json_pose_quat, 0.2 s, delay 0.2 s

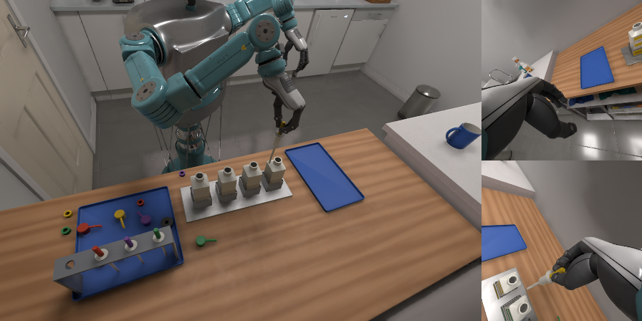R 573 -207 331, -1 0 -100, 98 -18 0, 2, tips 16 37 124, 24 55 126, 7 54 125. L 402 238 278, 0 0 -100, -100 1 0, 46, tips 15 -16 124, 23 -77 125, 6 -77 126. Base. Camera 719 -676 710, -32 59 -75, 82 57 10
{"right": {"position": [0.573, -0.207, 0.331], "rotation": [0.000, 0.769, 0.639, -0.003], "gripper": 0.002, "thumb": [0.016, 0.037, 0.124], "index": [0.024, 0.055, 0.126], "middle": [0.007, 0.054, 0.125]}, "left": {"position": [0.402, 0.238, 0.278], "rotation": [0.000, 0.704, -0.710, 0.002], "gripper": 0.046, "thumb": [0.015, -0.016, 0.124], "index": [0.023, -0.077, 0.125], "middle": [0.006, -0.077, 0.126]}, "base": [0.000, 0.000, 0.000]}

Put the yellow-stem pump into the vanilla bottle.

{"right": {"position": [0.580, -0.154, 0.323], "rotation": [0.000, 0.768, 0.640, 0.000], "gripper": 0.000, "thumb": [0.016, 0.048, 0.121], "index": [0.022, 0.049, 0.124], "middle": [0.006, 0.049, 0.123]}, "left": {"position": [0.401, 0.238, 0.278], "gripper": 0.045}}
